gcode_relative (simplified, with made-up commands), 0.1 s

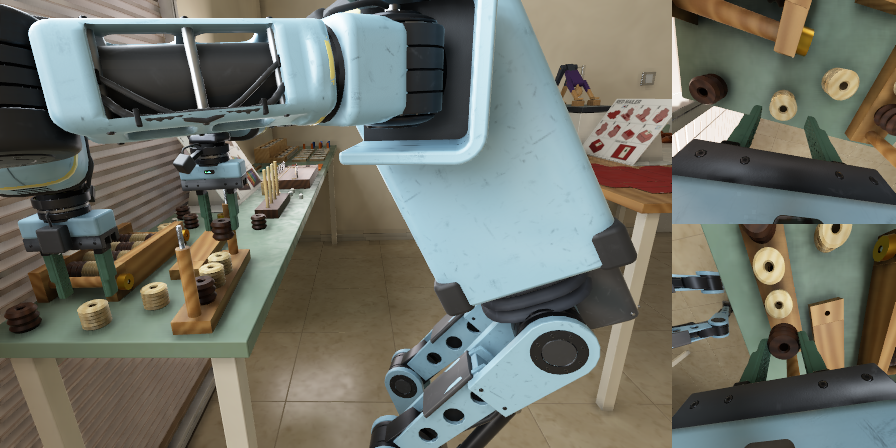R 429 79 888, 0 -1 -100, 95 31 0, 39. L 535 294 847, 0 0 -100, -95 -31 0, 60. Base. Camera -5 670 1109, 30 -90 -32, -95 -30 -5

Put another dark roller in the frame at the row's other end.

T1 G91 G1 X0.0 Y0.0 Z0.0 A0.0 B0.0 C0.0 S29.4
